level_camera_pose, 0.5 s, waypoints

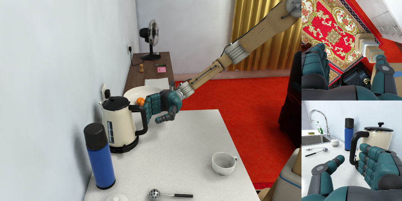R -20 576 860, -66 8 -75, -75 -5 65, 46, tips 0 -37 181, 43 35 184, 14 35 184, -14 35 184, -43 35 184. L 802 198 341, 0 100 0, -69 0 72, 156, tips 0 97 180, 43 -93 183, 14 -93 183, -14 -93 183, -43 -93 183. Camera 701, -3 50 87, 100 6 0
R495644465434508425425495565046t500500500i500500500m500500500r500500500l500500500 L700550335500600500431500572156t500500500i500500500m500500500r500500500l500500500

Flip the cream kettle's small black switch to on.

R501643464436508423423494564051t500496500i500504500m500504500r500504500l500504500 L700550335500600500430500572156
